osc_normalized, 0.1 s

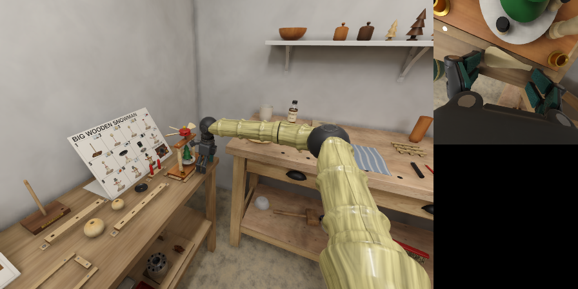R 875 -418 838, 12 6 -99, 65 -76 4, 96. Base. Head -31 28. Camera 129 -48 1412, 76 -45 -48, -51 -86 0

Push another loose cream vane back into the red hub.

[-0.003, 0.000, -0.017, 0.000, 0.000, 0.000, -0.72, 0.000, 0.000, 0.000, 0.000, 0.000]
